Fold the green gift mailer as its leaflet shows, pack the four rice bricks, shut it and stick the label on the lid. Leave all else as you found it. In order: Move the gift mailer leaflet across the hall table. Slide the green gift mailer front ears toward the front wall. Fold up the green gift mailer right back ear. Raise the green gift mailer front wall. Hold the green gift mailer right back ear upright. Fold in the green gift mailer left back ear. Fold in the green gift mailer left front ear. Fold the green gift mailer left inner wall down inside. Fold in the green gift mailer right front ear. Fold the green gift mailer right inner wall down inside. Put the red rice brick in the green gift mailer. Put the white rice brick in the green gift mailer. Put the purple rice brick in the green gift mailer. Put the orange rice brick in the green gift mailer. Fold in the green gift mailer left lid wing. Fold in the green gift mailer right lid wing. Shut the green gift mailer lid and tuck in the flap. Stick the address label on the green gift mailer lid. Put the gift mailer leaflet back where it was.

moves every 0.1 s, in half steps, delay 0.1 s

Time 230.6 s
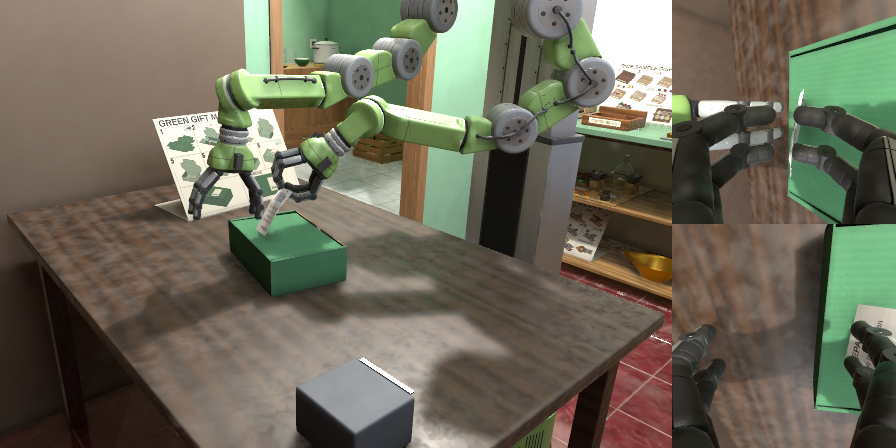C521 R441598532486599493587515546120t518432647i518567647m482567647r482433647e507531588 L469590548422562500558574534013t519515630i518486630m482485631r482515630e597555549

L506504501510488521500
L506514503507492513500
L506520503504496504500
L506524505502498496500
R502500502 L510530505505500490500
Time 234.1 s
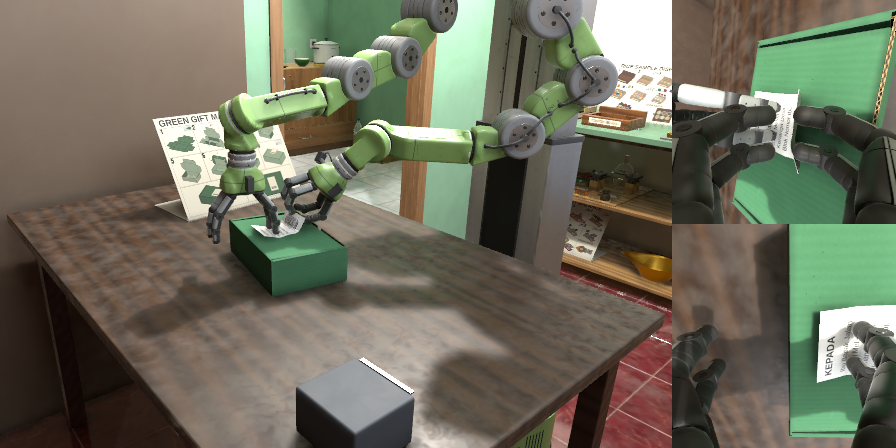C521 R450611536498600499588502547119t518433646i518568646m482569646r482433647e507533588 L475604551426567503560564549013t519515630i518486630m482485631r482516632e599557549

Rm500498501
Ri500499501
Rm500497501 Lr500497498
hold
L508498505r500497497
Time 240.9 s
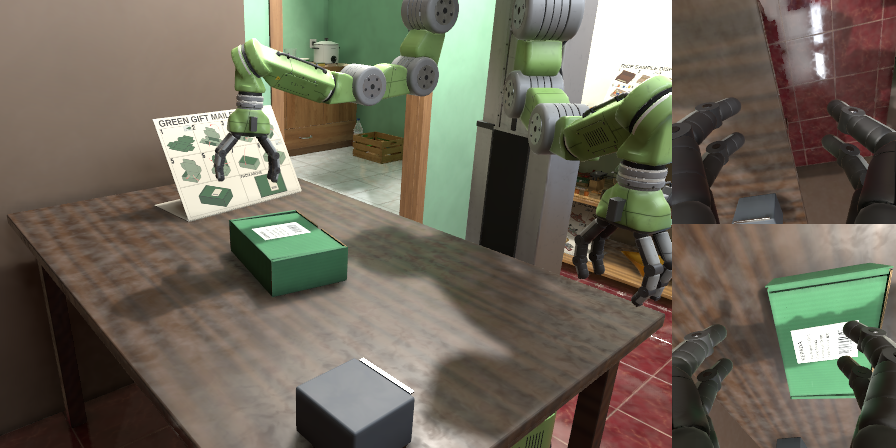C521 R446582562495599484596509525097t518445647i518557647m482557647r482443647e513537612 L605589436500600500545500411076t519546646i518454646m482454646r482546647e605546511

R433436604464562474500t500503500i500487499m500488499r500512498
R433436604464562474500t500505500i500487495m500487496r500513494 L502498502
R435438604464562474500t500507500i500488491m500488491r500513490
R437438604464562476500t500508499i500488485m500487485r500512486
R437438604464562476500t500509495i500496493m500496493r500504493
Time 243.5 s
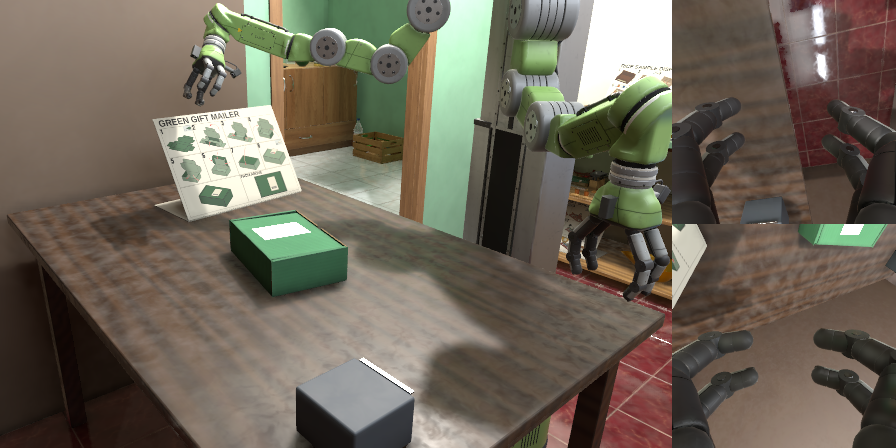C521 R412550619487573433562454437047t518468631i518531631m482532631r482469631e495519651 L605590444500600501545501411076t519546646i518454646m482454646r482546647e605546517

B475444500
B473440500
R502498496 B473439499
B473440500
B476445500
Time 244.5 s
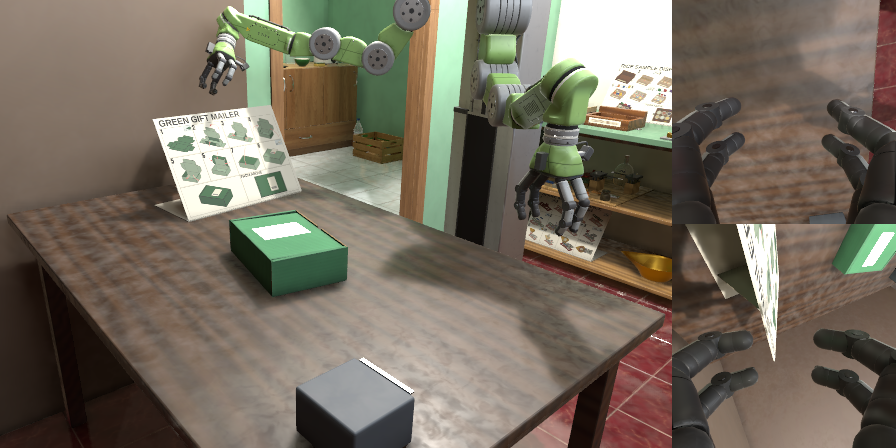C521 R409550676487572432562453437047t518468631i518531631m482532631r482469631e493519707 L602588500500600500545499411076t519546646i518454646m482454646r482546647e602546573

hold
hold
hold
hold
hold
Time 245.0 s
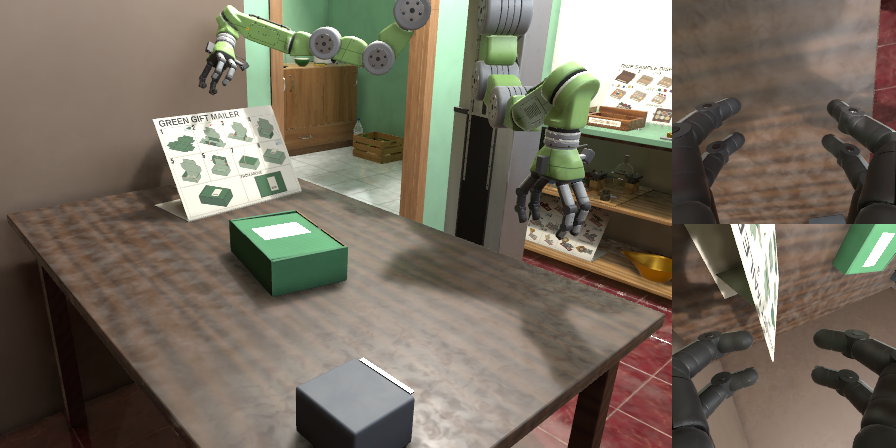C521 R409550674486573433562453437047t518468631i518531631m482532631r482469631e493519708 L602589499500600500545500411076t519546646i518454646m482454646r482546647e602546574

hold
hold
hold
hold
R504526500t500503500i500497500m500497500r500503500
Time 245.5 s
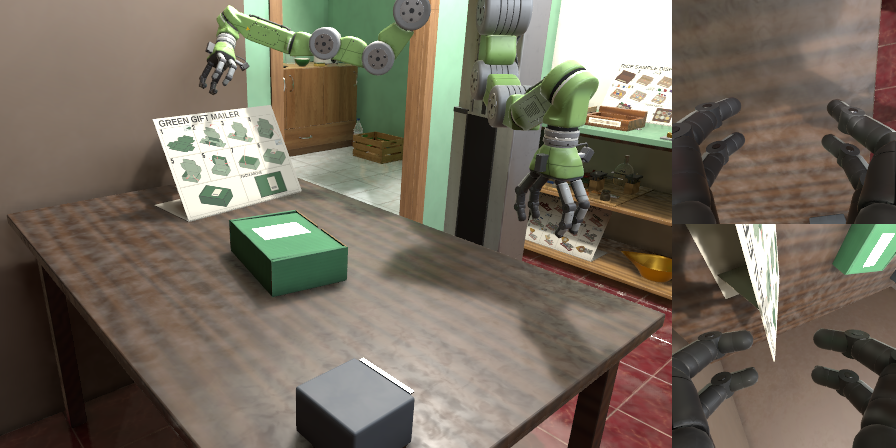C521 R409550675487573433562453437047t518468631i518531631m482532631r482469631e493519708 L602589499500600500545500411076t519546646i518454646m482454646r482546647e602546574

R504554498t500504500i500495500m500495500r500505500
R505576494r500505500
R505574492498500502500t500506500i500495500m500495500r500505500
R511568489t500502499i500498499m500497499r500502499
R518558486t500506497i500491496m500490496r500509496
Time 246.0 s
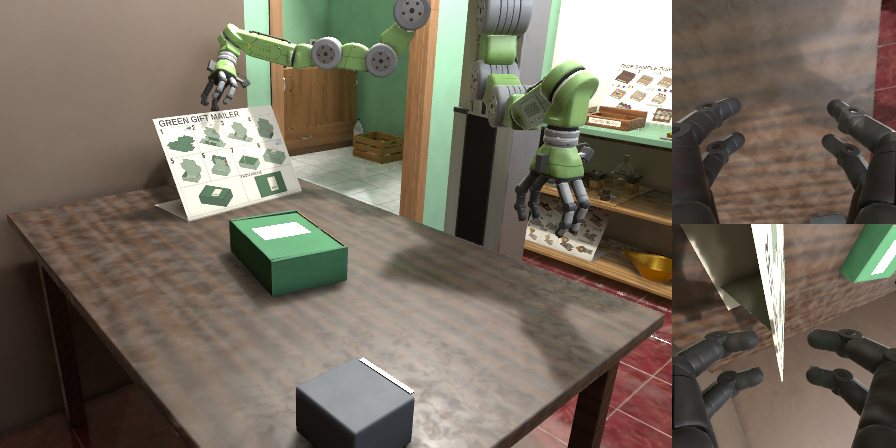C521 R410565674487572432562453437036t518474631i518526630m482526631r482474631e494526708 L602589499500600500545500411076t519546646i518454646m482454646r482546647e602546574

R520548482t500502500i500498500m500498500r500502500
R520544482t500503499i500492498m500492498r500508498
R513526489t500499501i500503502m500503502r500497502
hold
Ri500504502r500496502
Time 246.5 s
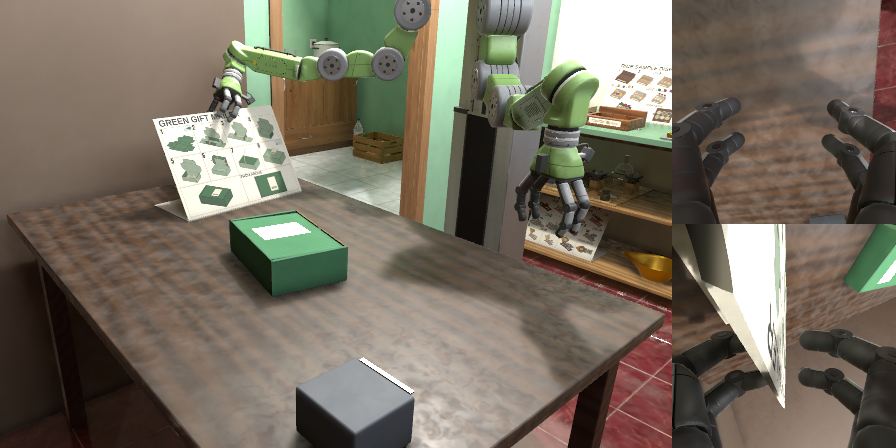C521 R413575670486572432562453437028t518477630i518521629m482521629r482479629e499535706 L602589499500600500545500411076t519546646i518454646m482454646r482546647e602546574

R502498502
Rt500504500i500498500m500497500r500502500
Rt500507500i500495500m500495500r500505500
Rt500506500
Ri500495500m500495500r500505500
Ri500495500m500495500r500505500
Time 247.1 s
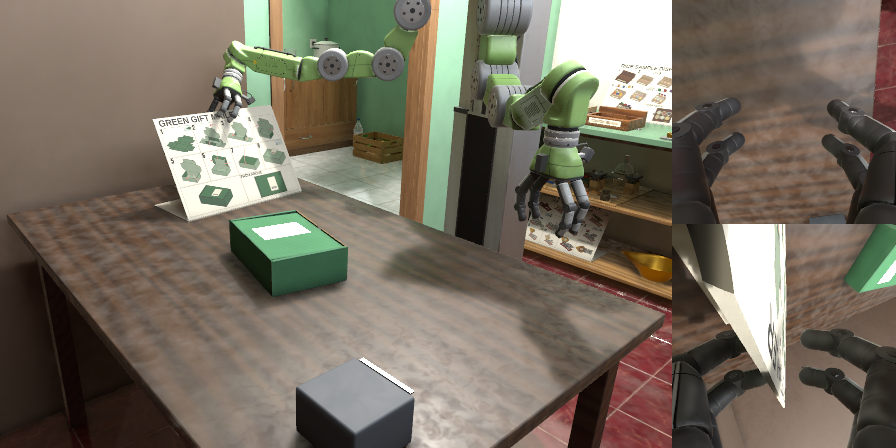C521 R413575670486572432562453437022t518482630i518520630m482520630r482480630e499535706 L602589499500600500545500411076t519546646i518454646m482454646r482546647e602546574

Rt500501500i500495500m500495500r500505500
Rt500502500i500495500m500495500r500505500
Rt500503500i500495500m500495500r500505500
Rt500504500i500495500m500495500r500505500
Rt500504500i500495500m500495500r500500499
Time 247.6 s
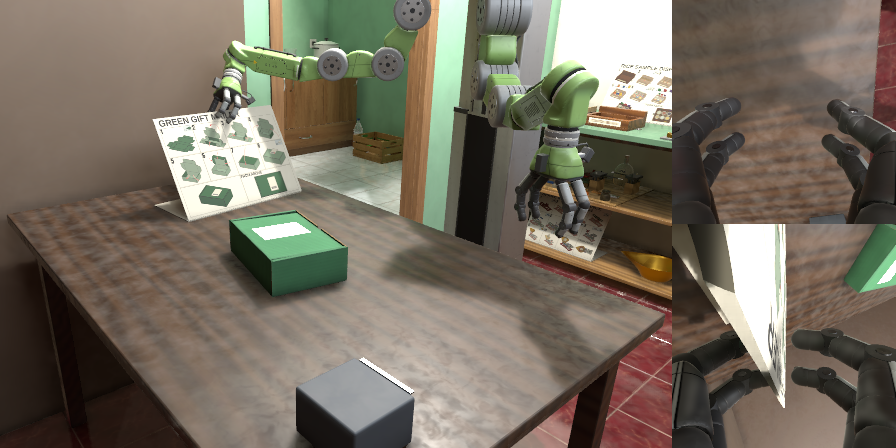C521 R413575670486572432562453437013t518484630i518513630m482513630r482486631e499535706 L602589499500600500545500411076t519546646i518454646m482454646r482546647e602546574

Rt500504500i500495500m500495500r500499500
Rt500504500i500495500m500495500
Rt500499500i500495500m500495500
Rt500505497i500492495m500492495r500510495
Rt500511492i500484487m500484487r500520488
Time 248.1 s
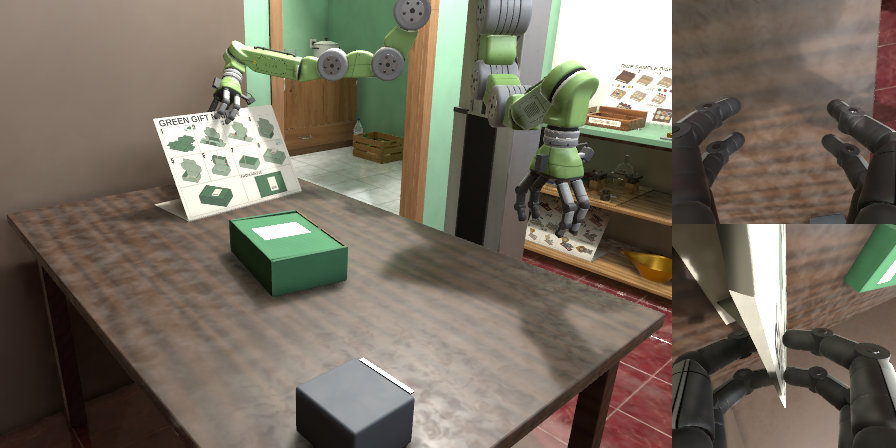C521 R413575670486572432562453437001t518489631i518506631m482506631r482487631e499535706 L602589499500600500545500411076t519546646i518454646m482454646r482546647e602546574

Rt500517487i500478480m500478480r500526480
Rt500515489i500479482m500479482r500524483
hold
Rr500523483
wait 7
R502494500
R502476500
R502454500
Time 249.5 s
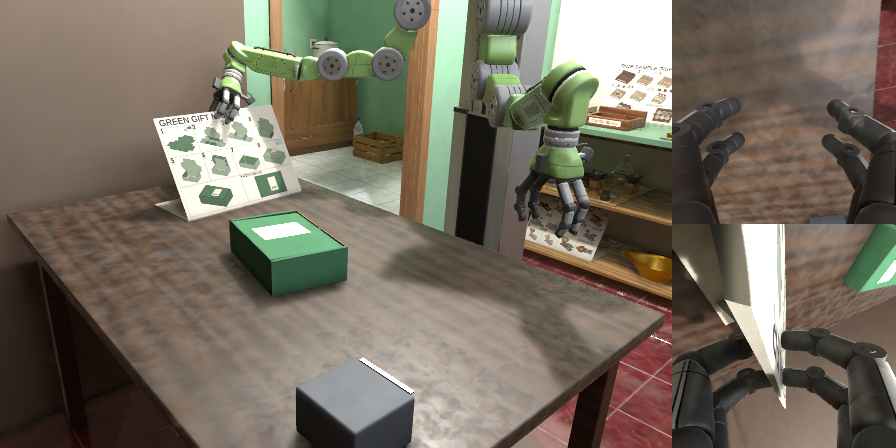C521 R413575670486572432562453437000t518490629i518504629m482504629r482490629e499535706 L602589499500600500545500411076t519546646i518454646m482454646r482546647e602546574

R504440498
R511436493500496500500
R522438476500490500500
R536442459500486500500
R550446441500480500500
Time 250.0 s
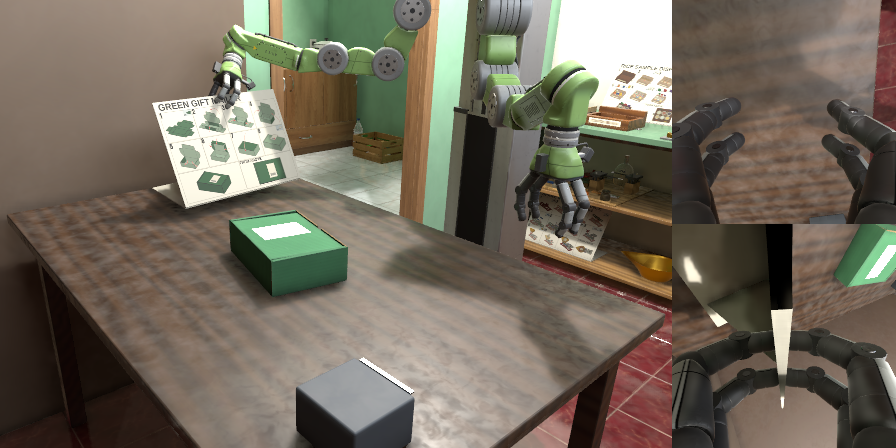C521 R415562668488572432564453439000t518490629i518505629m482504629r482490629e499529705 L602589499500600500545500411076t519546646i518454646m482454646r482546647e602546574

R560448428498476500500
R564450422498474498500
R562454428500474498500
R541470454500482498500
R518486482
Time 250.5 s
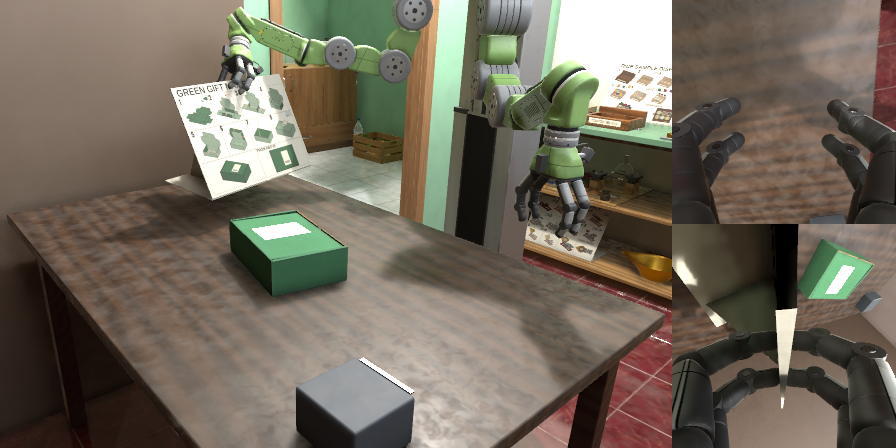C521 R430550650500573431574454451000t518490629i518504629m482504629r482490629e504525697 L602589499500600500545500411076t519546646i518454646m482454646r482546647e602546574

hold
hold
hold
hold
R529482471498490500500
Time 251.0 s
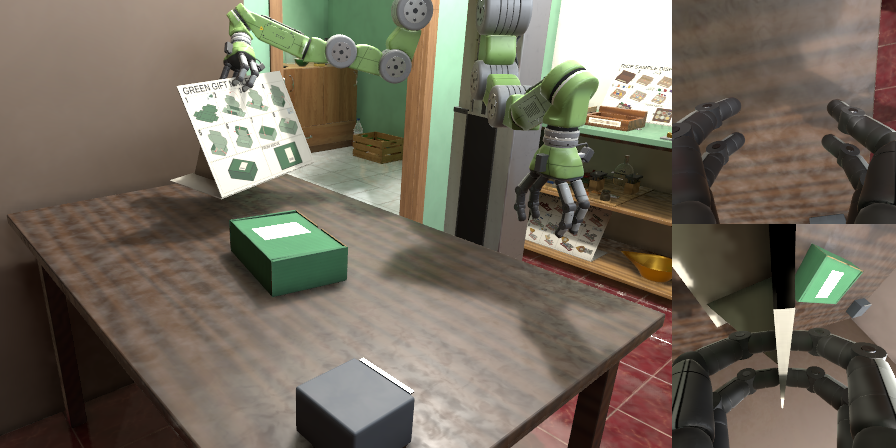C521 R432548648503573431576453454000t518490629i518505629m482504629r482490629e504524696 L602589499500600500545500411076t519546646i518454646m482454646r482546647e602546574

R556466441498478500500
R574458423500472500500
R574462421500472498500
R574470421500474498500
R572478427498474498500
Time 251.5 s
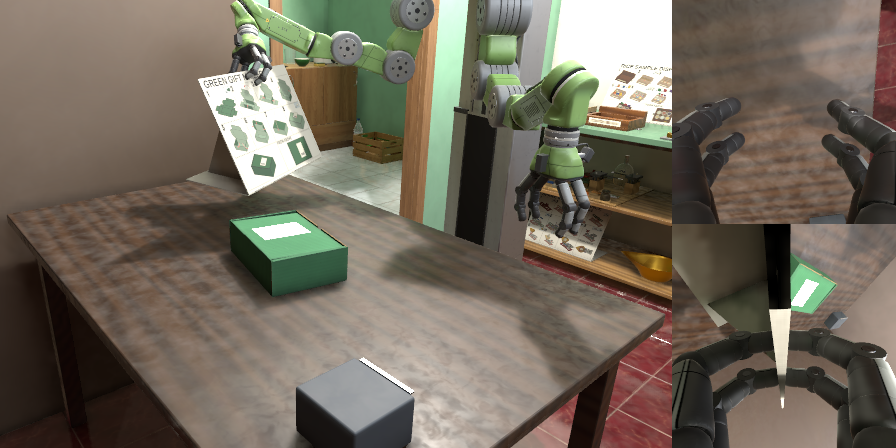C521 R444542634514573433582454467000t518490629i518505629m482505629r482490629e508521691 L602589499500600500545500411076t519546646i518454646m482454646r482546647e602546574

R565484436498476498500e511504469 Le500498498
R558488445498478500500
R562492442500478500500
R571492433500476498500
R579498430500474498500
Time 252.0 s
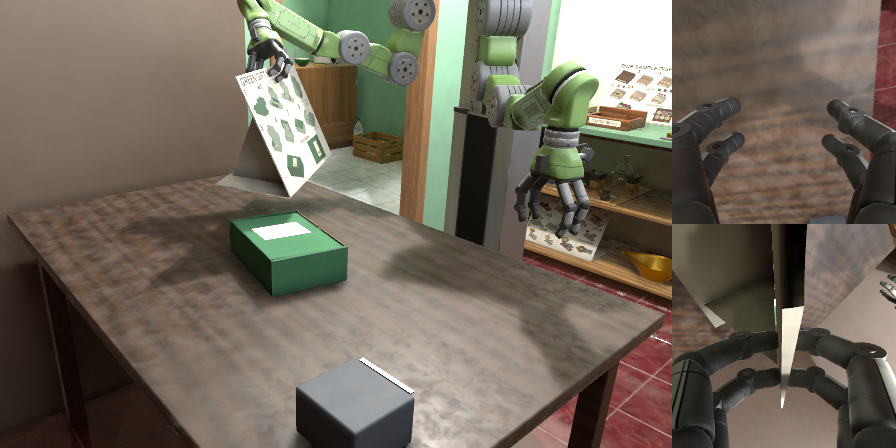C521 R463538615529573437588454486000t518490629i518505629m482504629r482490629e513520681 L602589499500600500545500411076t519546646i518454646m482454646r482546647e602546574

R584498428498472500500
R584502428498472500500
R583502430498474498500
R585506432500474498500
R585508432500474500500
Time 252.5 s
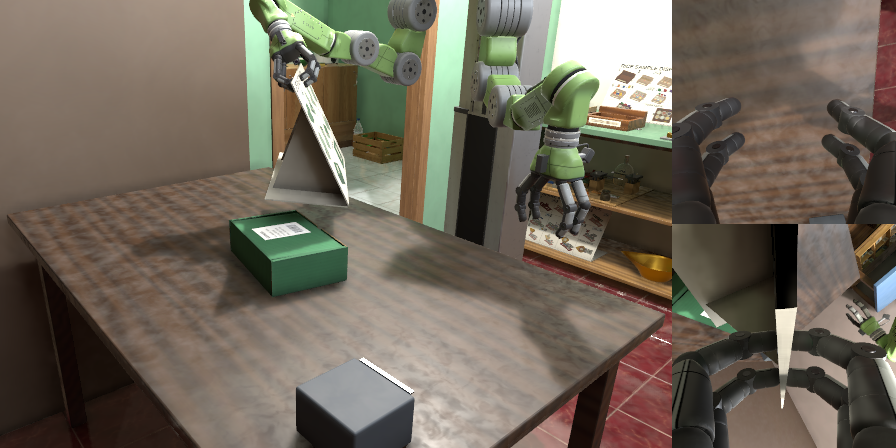C521 R482539598542572445588453505000t518490629i518505629m482504629r482490629e517520673 L602589499500600500545500411076t519546646i518454646m482454646r482546647e602546574

R587514434500474500500
R587518436498474498500
R587520436498476498500
R584524440498476500500
R582528444498478500500
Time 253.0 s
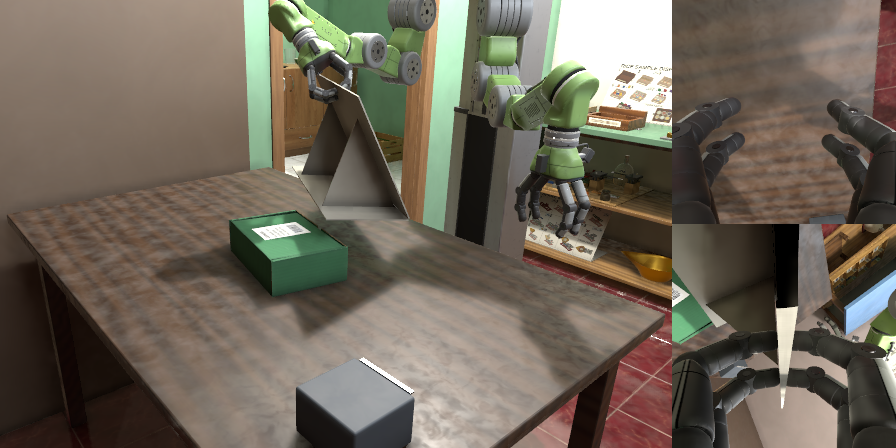C521 R505544581553572456584453525000t518490629i518504629m482504629r482490629e522522662 L602589499500600500545500411076t519546646i518454646m482454646r482546647e602546574

R580532448500478500500
R580534448500478500500
R580538448500478500500
R579540450498480500500
R579540452498480500500
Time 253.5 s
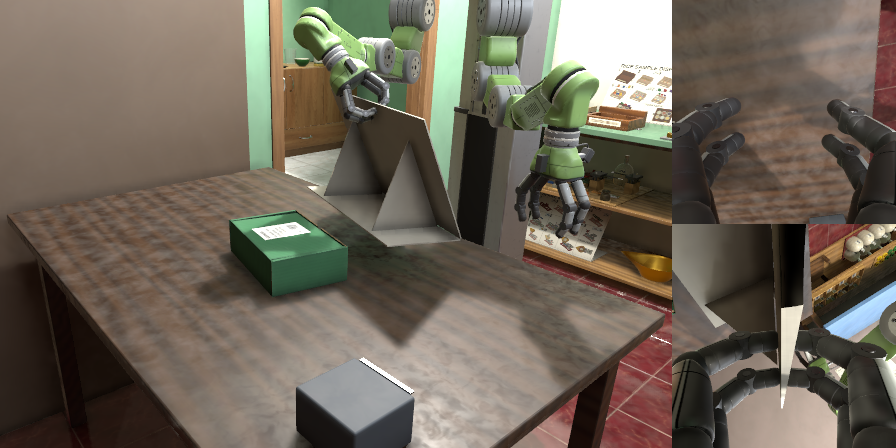C521 R526553566561573468578453542000t518490629i518505629m482504629r482490629e527524651 L602589499500600500545500411076t519546646i518454646m482454646r482546647e602546574

R579538452498480500500
R573536455500482500500
R558536466500486500500
R538536478498492500500
R517536490498496500500
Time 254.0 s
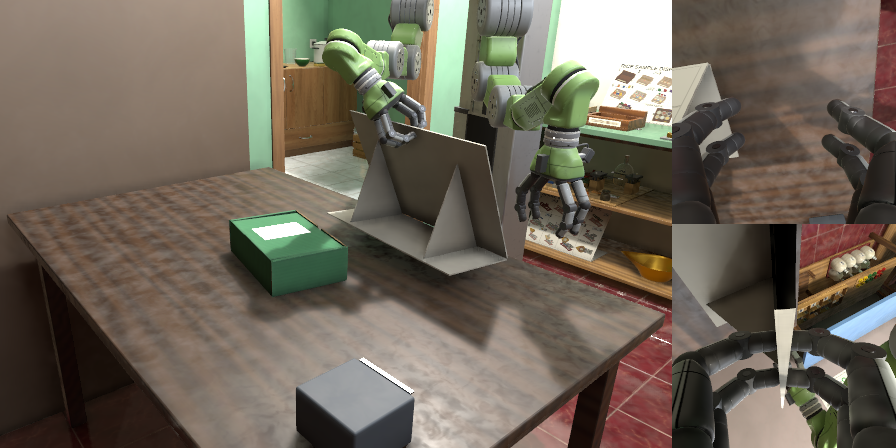C521 R545563554566572480569453555000t518490629i518504629m482504629r482490629e533526639 L602589499500600500545500411076t519546646i518454646m482454646r482546647e602546574

R504536500
R500532504
R500528504
R500524502i500479483m500478481
R500524504
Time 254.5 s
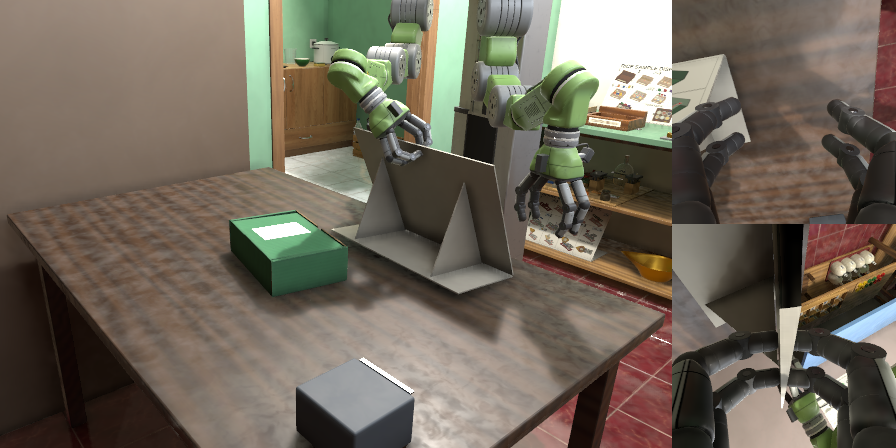C521 R548572553567572480568453557000t518490629i518504629m482504629r482490629e534529638 L602589499500600500545500411076t519546646i518454646m482454646r482546647e602546574

R502516504
hold
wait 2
R502496504
hold
hold
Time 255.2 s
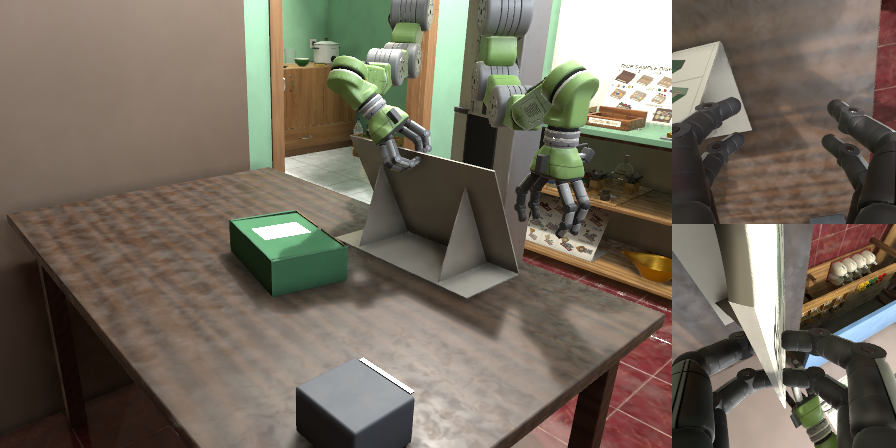C521 R547575552567572481568453556000t518490629i518504629m482504629r482490629e533530637 L602589499500600500545500411076t519546646i518454646m482454646r482546647e602546574

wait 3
R500498504500500500500
hold
R502498504t500511493i500485489m500484487r500517488
Rt500503498i500495497m500494497r500506497
Rt500499500i500501500m500500501r500500501
Rt500498500m500501500r500499500
Rt500498500i500502500m500502500r500498500
Rt500498500i500502500m500503500r500498500
